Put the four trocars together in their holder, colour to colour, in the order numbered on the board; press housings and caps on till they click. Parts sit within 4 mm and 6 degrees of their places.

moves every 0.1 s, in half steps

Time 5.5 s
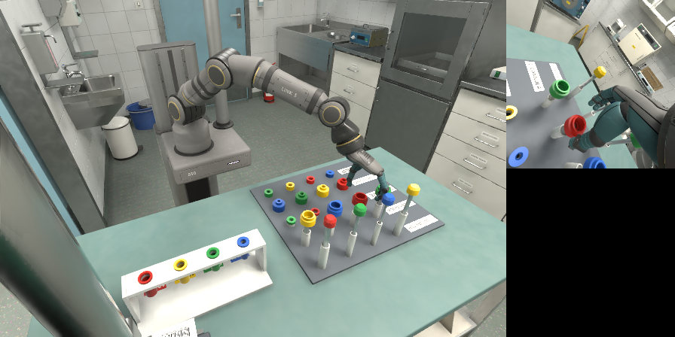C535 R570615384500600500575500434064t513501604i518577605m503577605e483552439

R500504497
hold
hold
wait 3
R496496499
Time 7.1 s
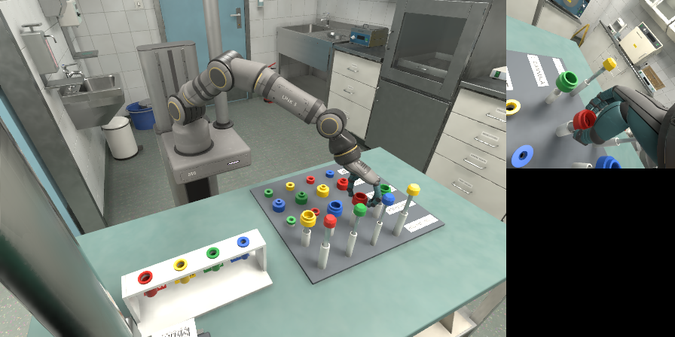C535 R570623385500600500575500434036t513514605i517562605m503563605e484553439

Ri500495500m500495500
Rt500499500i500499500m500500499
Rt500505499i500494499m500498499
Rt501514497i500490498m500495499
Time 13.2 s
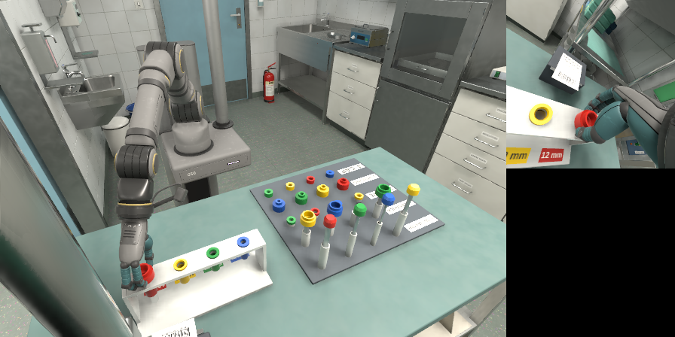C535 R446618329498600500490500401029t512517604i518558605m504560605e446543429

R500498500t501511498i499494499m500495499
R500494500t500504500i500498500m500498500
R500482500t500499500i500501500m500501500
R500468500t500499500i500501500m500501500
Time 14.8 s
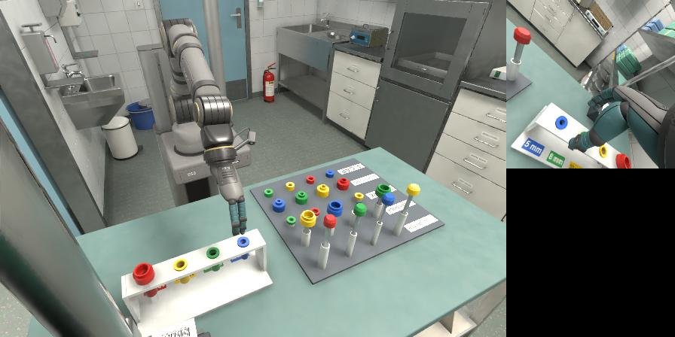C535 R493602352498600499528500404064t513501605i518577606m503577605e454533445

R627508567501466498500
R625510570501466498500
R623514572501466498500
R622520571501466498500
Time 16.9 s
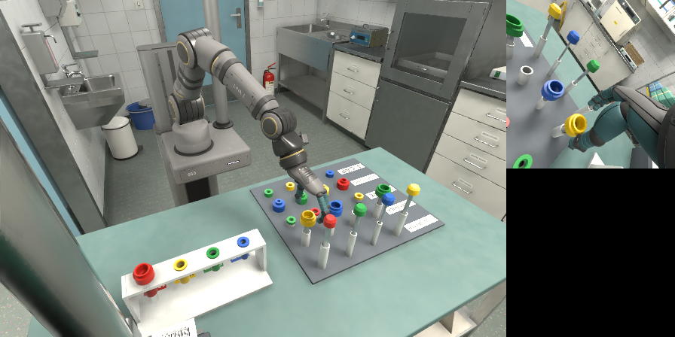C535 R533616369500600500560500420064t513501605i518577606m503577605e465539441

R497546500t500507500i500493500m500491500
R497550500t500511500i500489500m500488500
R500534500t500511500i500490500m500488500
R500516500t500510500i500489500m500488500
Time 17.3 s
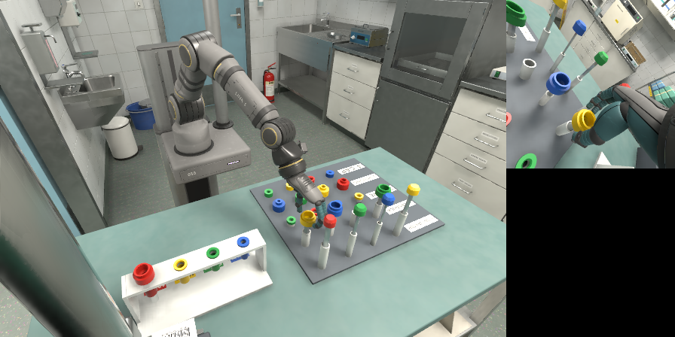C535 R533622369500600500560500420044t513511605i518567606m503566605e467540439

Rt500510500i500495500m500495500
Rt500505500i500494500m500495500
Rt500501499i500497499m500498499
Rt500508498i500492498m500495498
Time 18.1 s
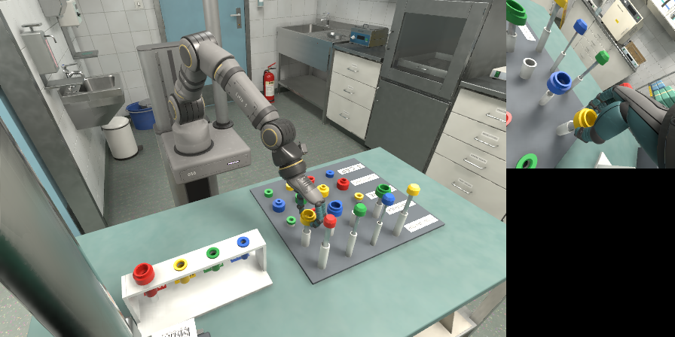C535 R533621369500600500560500420031t513517604i517559605m503560605e467540439

R496404499i500491498
R480390490500504500500
R452392475500510500500
R420408460500518500500t500515497m500493498
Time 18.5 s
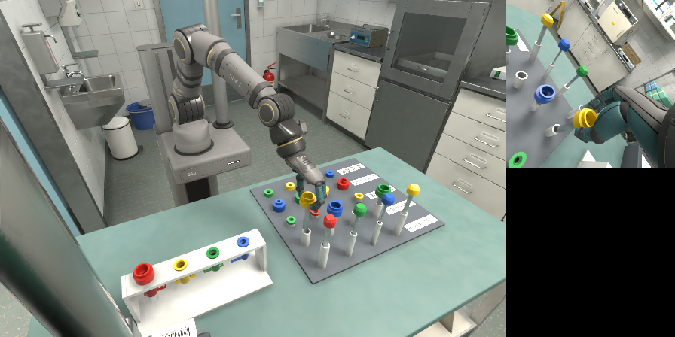C535 R530605368500600500558500419030t513517604i518559605m504559605e462536443

R398426446501526498500t501517496i499490498
R384444441500530500500t501519495i499488497m500492497
R380454438500530500500t501520495
R377460438500530500500t501517496i500490497m501493498
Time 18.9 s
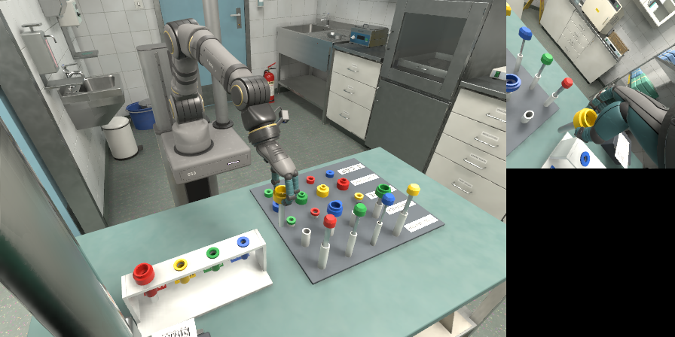C535 R513595359500600500545500411030t513517604i517559605m503559605e456533445

R374462439500530500500t500513497i500492498m501494498
R373466440500532500500
R372468442500532500500
R372474445500532500500t501514497
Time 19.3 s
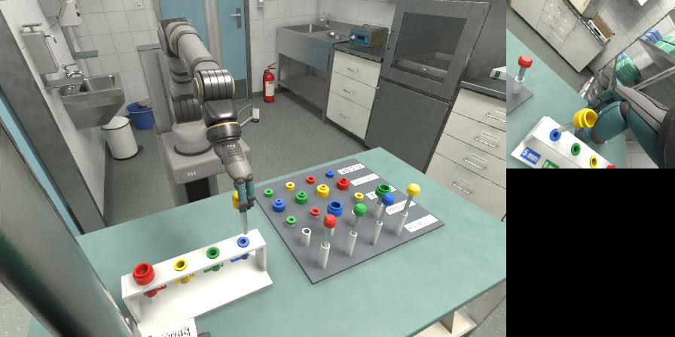C535 R492589349500600500529500404030t513516604i518559605m504559605e452533445

R369482445500532500500
R371498449500532500500
R377516451500530500500
R398532461500526500500
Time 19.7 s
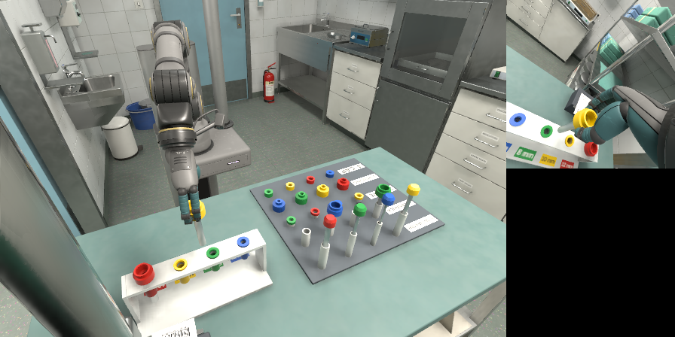C535 R470587340501600500511500401030t513516604i518559605m504559605e449534442

R428544473499518502500
R459540485
R483526493
R495510496500502500500
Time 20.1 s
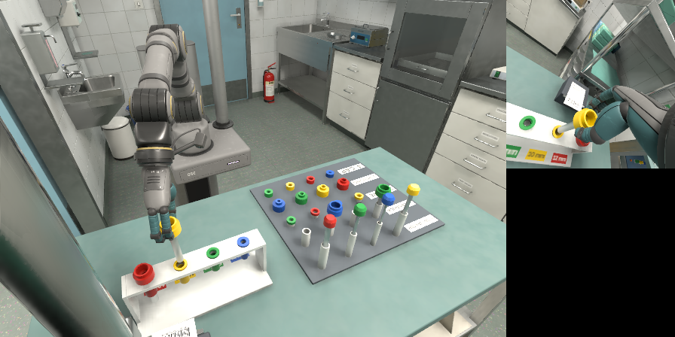C535 R461594336500600500503500400030t513516604i518559605m504559605e447535439

hold
R500500500
hold
R500500500
R499506502
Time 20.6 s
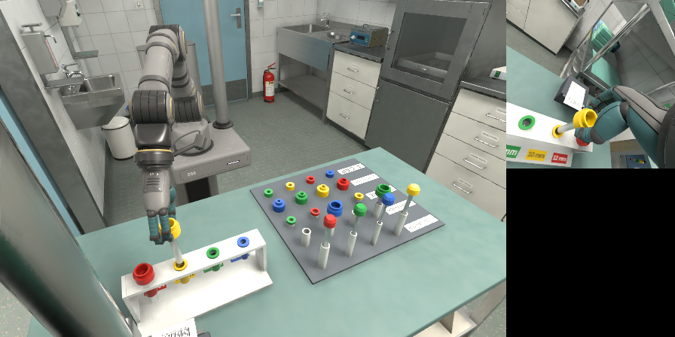C535 R461594336500600500502500400030t513516604i518559605m504559605e447535439

R499512502
R497520500
R498528499
R501546498500500503500
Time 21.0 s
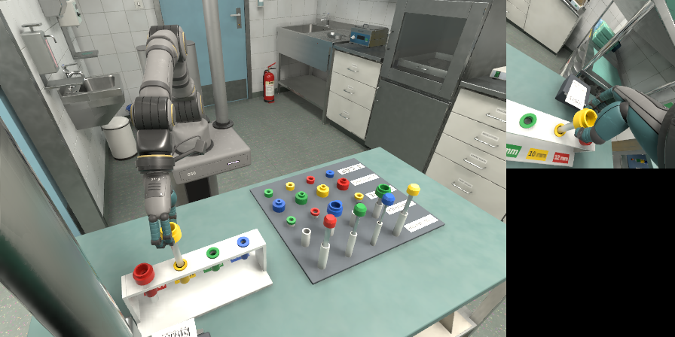C535 R461598336500600500502500400030t513516604i518559605m504559605e447535439

R503566500
R503586500
R500594500500500503500
R500584500
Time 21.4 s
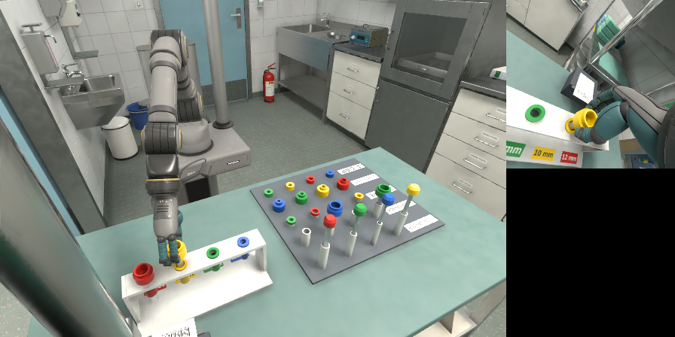C535 R461612336499600500502500400030t513516604i518559605m504559605e449537436

R500562500
R500534500
hold
hold
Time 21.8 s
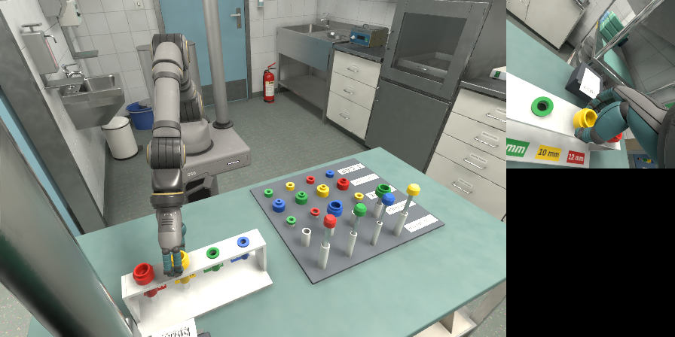C535 R461618336498600500502500400030t513516604i518559605m504559605e450539434

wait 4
R500498500
hold
hold
R500498500t501507499i500496499m500497499
R500494500t501500500i500499500m500499500
R500482500t500499500i500501500m500501500
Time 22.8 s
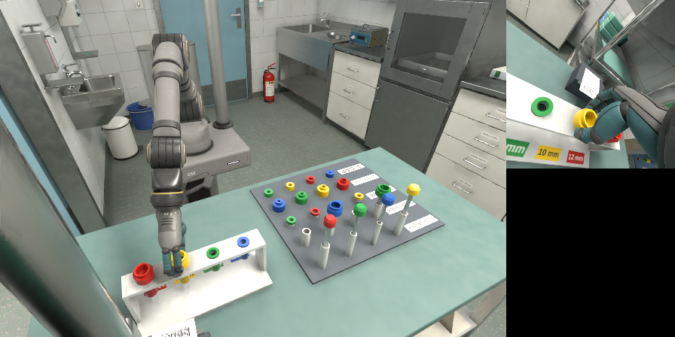C535 R461617336498600500502500400033t513515604i518559605m503560605e450539434

R502468501t500499500i500502500m500502500
R506446505500498500500t500498500i500502500m500502500
R517430510500496500500t500498500i500503500m500503500
R548428522498488499500t500492500i500509500m500509500
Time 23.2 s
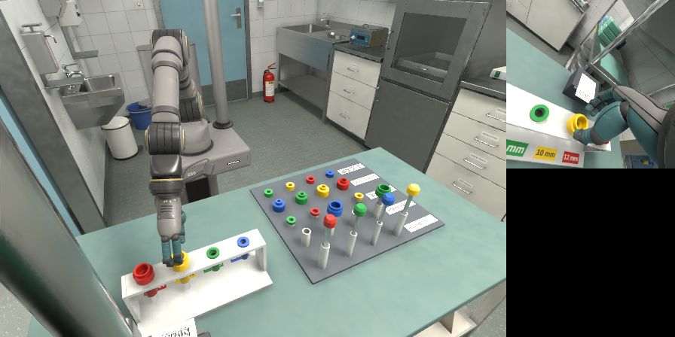C535 R463609337498600500504500400038t513513604i518563605m503563605e449537436

R582438537498482499500t500488500i500514500m500514500
R607456550498476499500i500513500m500513500
R619470557500472500500
R624484557500470500500
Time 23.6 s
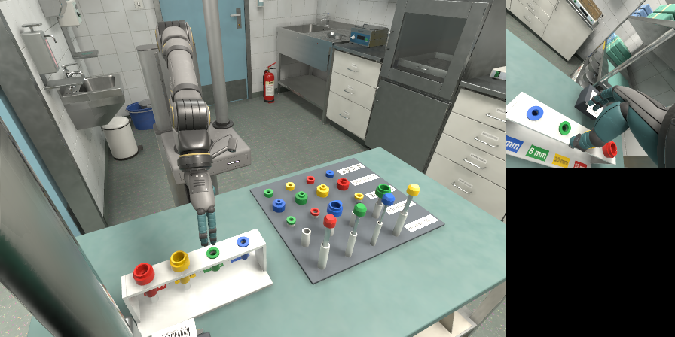C535 R480601345498600499517499401063t513502604i518577605m503577605e451534443

R626492558500470500500
R627496560498470499500
R626498558500470497500
R626500558500470497500
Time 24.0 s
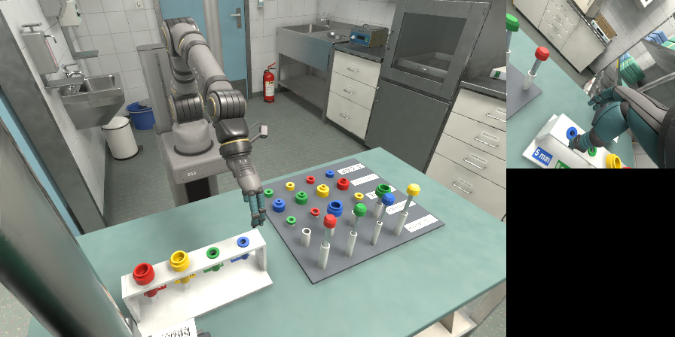C535 R501601355499600498534498406064t513501604i518577605m503577605e455532446

R624502560501470498500
R624502560500470500500
R623502562498470499500
R623502562498470499500
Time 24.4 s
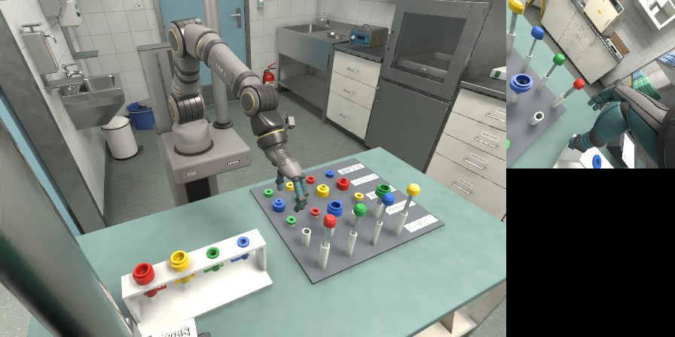C535 R522601365500600497550498413064t513501604i518577605m503577605e459533447

R623504562500470497500
R623504562501470498500
R623504562500472497500
R620504562498472499500e542526486
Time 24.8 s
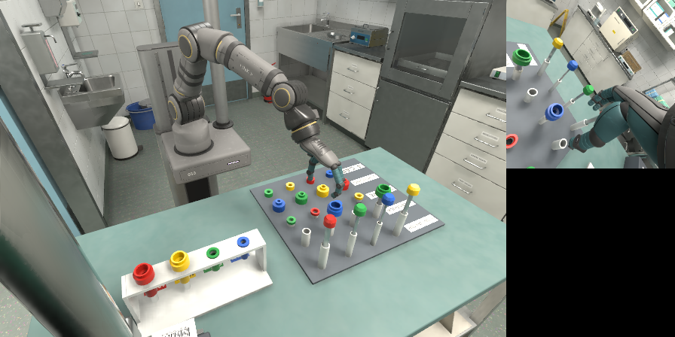C535 R543602376501600497563497423064t513501604i518577605m503577605e466536446

R622506563500474497500
R622510561500474497500
R623512559500476497500
R623516554500476497500
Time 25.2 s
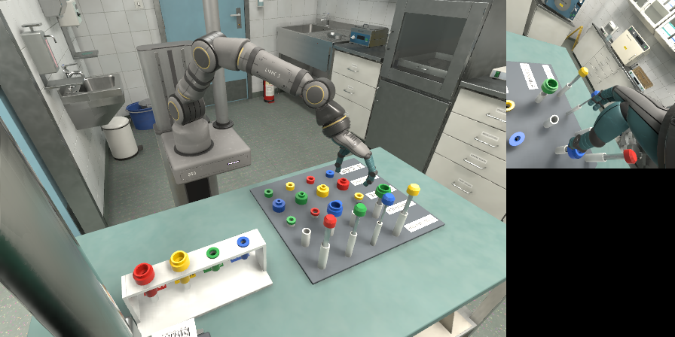C535 R564603386502600497574497433064t513501604i518577605m503577605e474542444

R623522549500478497500
R618534538498480496500
R608546528498484496500
R580554516498490496500
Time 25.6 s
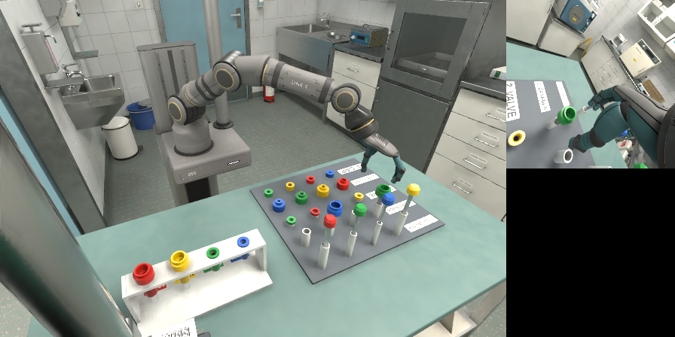C535 R583609392503600497581496442064t513501604i518577605m503577605e487554442

R551552507
R523536502500498497500
hold
hold
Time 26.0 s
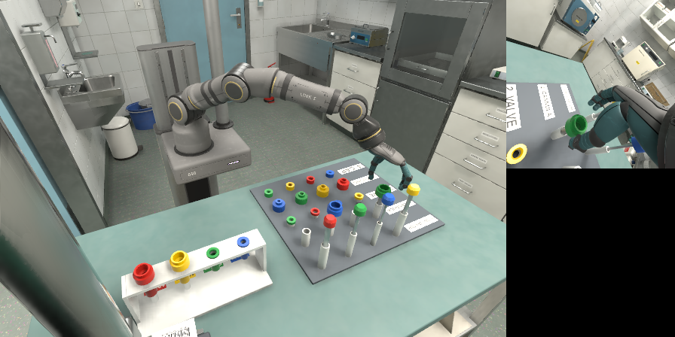C535 R588615393504600497582495443064t513501604i518577605m503577605e492562441

hold
hold
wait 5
R495524496t500506500i499494500m500494500
R495546494t500512500i499489500m500489500
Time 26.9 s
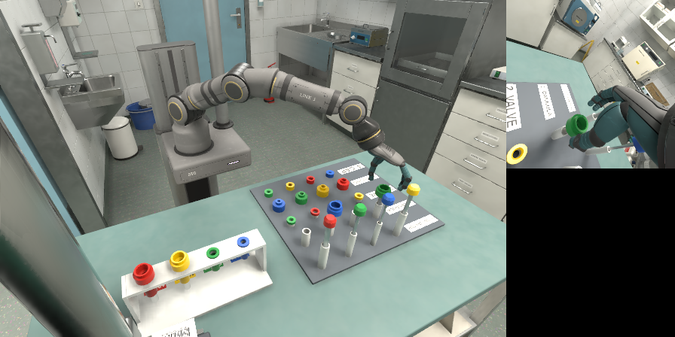C535 R588617393504600497582494443058t513504604i518574605m503574605e492562441

R495552494t500512500i500488500m500488500
R498534496t500511500i500488500m500488500
R498514499t500510500
R498504499t500504500i500497500m500499500
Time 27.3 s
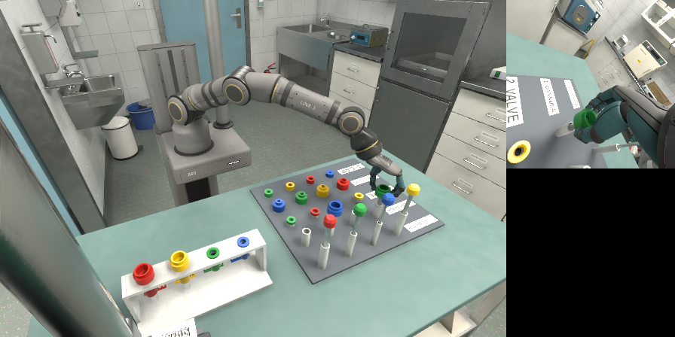C535 R588623392504600497582494443033t513517605i518561605m503561605e493564440

Rt500510498i500494499m500498499
Rt501515496i500489497m500495498
hold
Rt501516496i499487497m500492498
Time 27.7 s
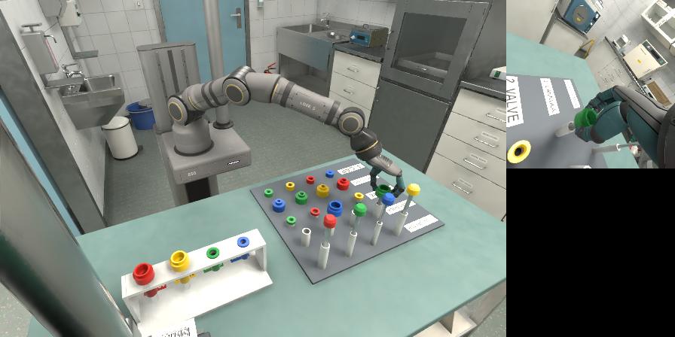C535 R588623392504600497582495443029t513519604i518560605m503561605e493564440

R498486499t501517496i499487497
R498464499
R497432498t501519495
R494400498
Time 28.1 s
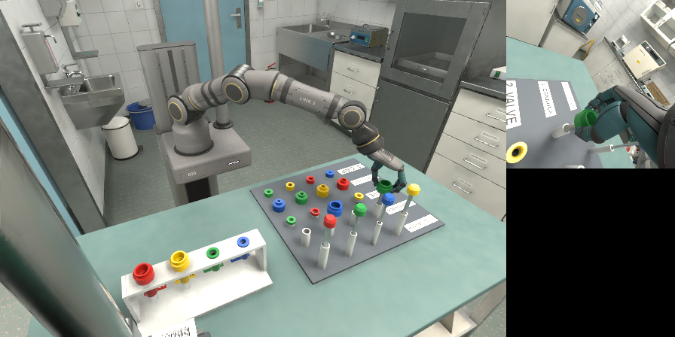C535 R588617392504600497582494443029t513518604i518559605m503560605e492563441

R477384488498502499500
R447388474500508500500
R413406457500514500500
R388430444500520500500
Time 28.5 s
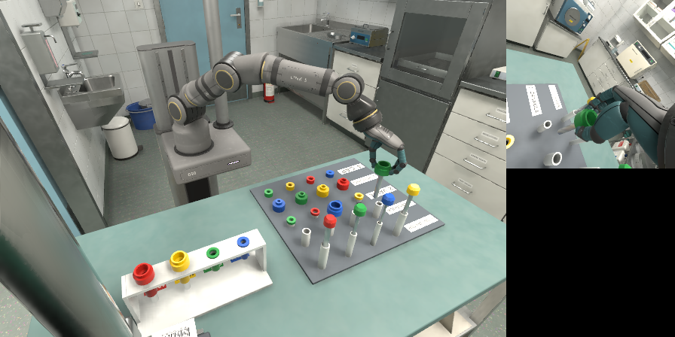C535 R579599388505600496579494439029t513518604i518559605m503560605e487555441

R377448438500522500500
R371460436500524500500
R369466435500524500500
R368468434500526500500
